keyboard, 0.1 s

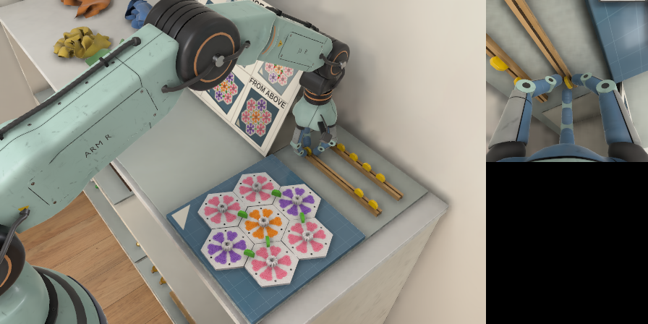R 151 738 736, -1 100 0, -92 -1 39, 19, tips 0 -18 146, 16 8 147, -15 9 146. Base. Camera 776, 0 73 68, 100 1 0

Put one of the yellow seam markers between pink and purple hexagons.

> x7 thumb 0 4 0 index -5 -2 0 middle 4 -2 0
